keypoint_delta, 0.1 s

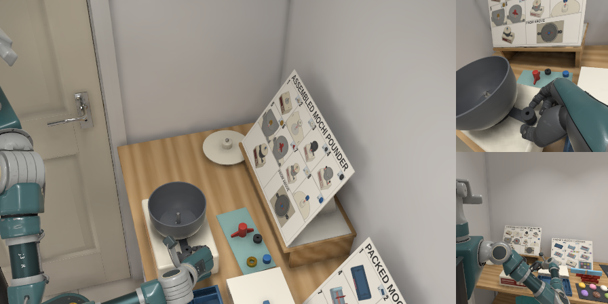R -73 1327 930, -38 64 67, 89 8 44, 18, tips 15 23 124, 15 70 125, 7 44 74, -10 40 66, -21 39 60. Base. Camera 1449, 2 71 70, 100 -3 0

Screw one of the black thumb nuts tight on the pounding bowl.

R503500479504500502496500498t500500500i500499500m500500499r500499499l500500500 B500500500
